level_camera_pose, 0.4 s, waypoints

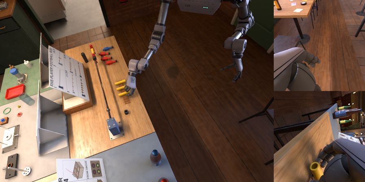R -188 1001 685, -61 77 -20, 32 0 -95, 39, tips 15 20 124, 23 74 126, 5 74 125, -11 40 66, -27 38 60. L 570 958 750, -50 86 -8, -65 -31 70, 96, tips 15 12 123, 26 -105 124, 5 -106 125, -16 -106 122, -40 -102 103. Base. Camera 1873, -9 82 56, 99 11 0
R453750421439577480532500405039t500500500i500500500m500500500r500500500l500500500 L643740438450586492435469570096t500500500i500500500m500500500r500500500l500500500 B500500500

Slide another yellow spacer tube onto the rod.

R453750421439577480532500405014t500514500i499488500m500486500r500501499l500500499
